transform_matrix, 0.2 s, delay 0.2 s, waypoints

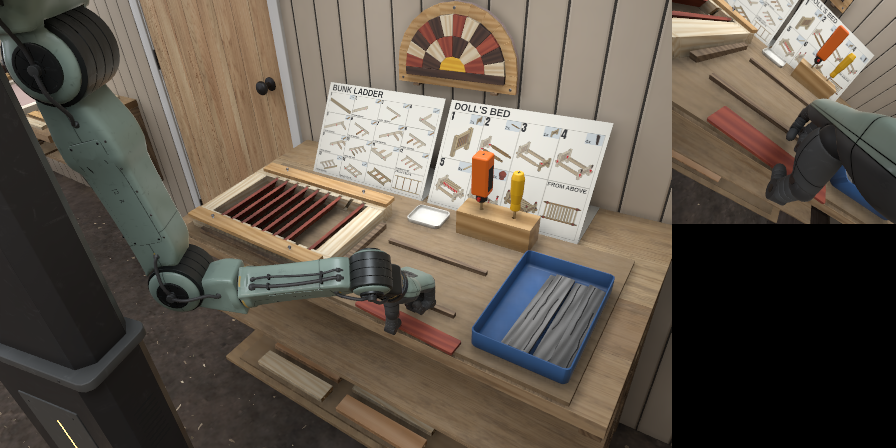R 327 -393 858, 4 -1 -100, 97 -24 4, 29, tips 23 23 129, 22 90 131, 8 52 90, -13 49 80. Camera -413 -659 1642, 73 40 -56, 41 -91 -12
matrix: 0.242 0.970 0.037 0.327 0.970 -0.242 -0.009 -0.393 0.001 0.038 -0.999 0.858; gripper: 0.029; thumb: 0.023 0.023 0.129; index: 0.022 0.090 0.131; middle: 0.008 0.052 0.090; ring: -0.013 0.049 0.080

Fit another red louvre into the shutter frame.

matrix: 0.243 0.970 0.025 0.330 0.970 -0.242 -0.010 -0.392 -0.004 0.027 -1.000 0.853; gripper: 0.030; thumb: 0.022 0.023 0.129; index: 0.021 0.090 0.131
